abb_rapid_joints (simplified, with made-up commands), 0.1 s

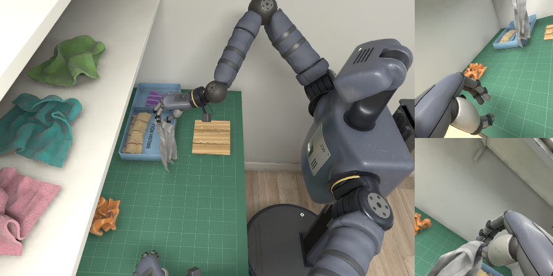R joints 132 32 -138 117 34 -53 112, 615 -140 1080, 47 2 -88, 88 3 47, 0, tips 15 41 123, 23 56 125, 7 57 125, -10 43 56, -22 42 51. L joints 112 55 -143 81 -5 38 107, 580 298 921, -4 -32 -95, -70 69 -20, 23, tips 15 -27 124, 24 -66 125, 6 -66 125, -10 -40 66, -22 -39 60. Torso joints 677. Base. Camera 427 546 1840, 3 -63 -78, -100 -5 0
T_ROB_R: MoveAbsJ [132.5,32.2,-137.7,117.1,34.4,-52.6,112.5], v10, fine, tool0;
T_ROB_R: g_MoveTo 0.2;
T_ROB_R: Set_thumb [15.1,41.2,122.6];
T_ROB_R: Set_index [23.1,55.8,124.6];
T_ROB_R: Set_middle [6.5,57.0,125.0];
T_ROB_R: Set_ring [-10.0,43.3,55.7];
T_ROB_R: Set_little [-21.9,41.5,50.8];
T_ROB_L: MoveAbsJ [111.5,55.4,-142.6,80.7,-5.3,38.0,106.9], v10, fine, tool0;
T_ROB_L: g_MoveTo 23.4;
T_ROB_L: Set_thumb [14.7,-27.5,124.3];
T_ROB_L: Set_index [23.7,-65.8,125.2];
T_ROB_L: Set_middle [6.1,-65.9,125.2];
T_ROB_L: Set_ring [-10.0,-40.1,65.7];
T_ROB_L: Set_little [-21.6,-38.8,59.5];
Set_torso [676.7];
Set_base [0.0,0.0,0.0];

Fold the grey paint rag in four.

T_ROB_R: g_MoveTo 0.0;
T_ROB_R: Set_thumb [16.3,48.4,120.2];
T_ROB_R: Set_index [22.3,51.3,122.9];
T_ROB_R: Set_middle [6.1,52.0,122.8];
T_ROB_R: Set_ring [-10.2,43.6,55.5];
T_ROB_R: Set_little [-21.5,41.5,50.8];
T_ROB_L: g_MoveTo 23.1;
T_ROB_L: Set_thumb [14.8,-27.4,124.3];
T_ROB_L: Set_index [23.7,-65.9,125.1];
T_ROB_L: Set_ring [-10.0,-40.0,65.7];
T_ROB_L: Set_little [-21.2,-38.9,59.1];
Set_base [-0.1,0.0,0.0];
